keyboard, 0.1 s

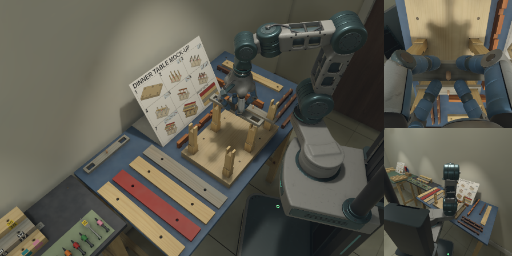R 161 834 812, 0 100 0, -10 0 100, 38, tips 0 -29 158, 30 0 157, 0 28 157, -28 0 158. Base. Camera 1881, 0 76 65, 100 0 0

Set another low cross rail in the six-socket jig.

> d1 f2 x15
